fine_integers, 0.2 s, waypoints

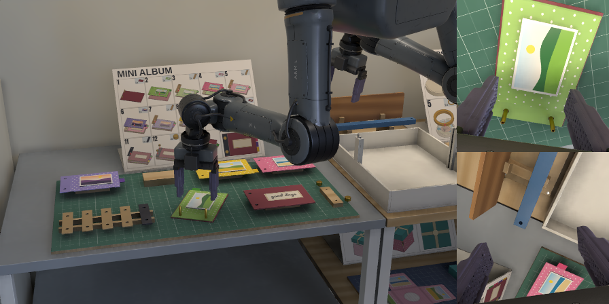R 278 -262 192, 18 0 -98, -98 0 -18, 94. L 298 302 53, 0 0 -100, -85 -53 0, 74. Base. Camera -705 1205 702, 65 -66 -37, -71 -70 -1
27786,-26227,19250,-21242,21284,-1854,9400,29769,30153,5282,-27414,15281,-50,7404,0,0,0

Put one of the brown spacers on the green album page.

27793,-26230,19251,-21244,21285,-1864,9400,31065,33096,6555,-28057,14161,70,3504,-6,1,-2
